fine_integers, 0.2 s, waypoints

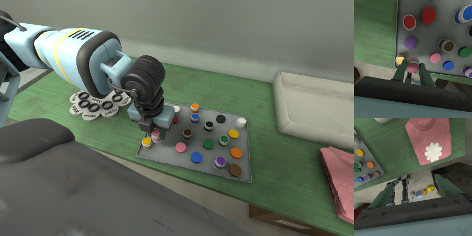R 394 -304 1082, 0 0 -100, 0 -100 0, 110. L 367 191 932, 1 0 -100, 13 -99 0, 33. Base. Head 25 52. Camera 178 31 1316, 56 26 -78, 42 -91 0
39431,-30374,108245,-31406,7,30,11000,36718,19069,93209,-31338,-2073,-137,3269,0,0,0,4349,9025

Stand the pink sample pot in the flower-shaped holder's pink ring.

39435,-30279,108307,-31415,1,2,11000,37180,24245,93709,-31296,-2620,-137,2820,-1,6,0,4348,9018
